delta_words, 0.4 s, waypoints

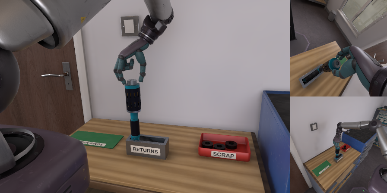R -53 175 770, 0 100 0, -99 0 -17, 43, tips 15 18 125, 24 76 126, 6 76 125, -10 40 66, -21 39 59. Base. Camera 466, -1 30 95, 100 5 0

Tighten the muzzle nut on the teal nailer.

R left 1 down 1 tipaway 0 close 11t500506500i499494500m500495500l499500499 B500500500
